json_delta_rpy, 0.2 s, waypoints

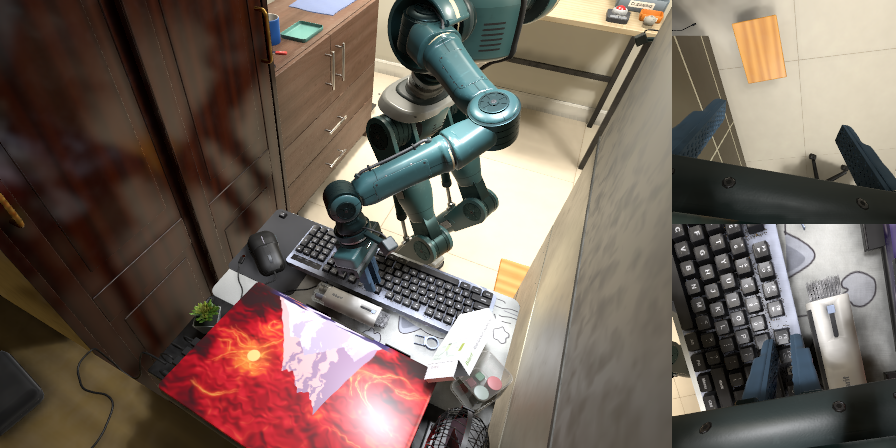R 291 -599 50, 32 12 -94, 32 -95 -1, 14. L 432 279 189, 0 0 -100, 0 100 0, 110. Base. Camera 615 -993 753, -51 46 -72, 67 74 0

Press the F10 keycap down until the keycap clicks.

{"right": {"position": {"x": -0.4, "y": 0.5, "z": -1.7}, "grip": 0.11}}
